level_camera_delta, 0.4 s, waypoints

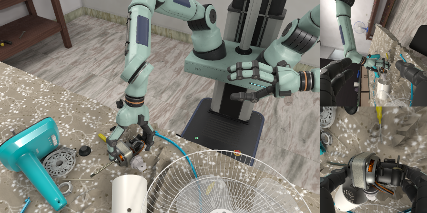R -109 684 521, -14 95 -29, 76 29 59, 111, tips 0 -67 176, 15 70 178, -15 64 178. L 236 486 619, -95 23 20, 28 93 25, 103, tips 0 64 177, 15 -62 178, -15 -62 178. Camera 777, -1 68 73, 100 1 0

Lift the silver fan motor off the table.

R523460533509535465485t500531499i500470500m500477499 L490500499491502501501t500500500i500500500m500500500
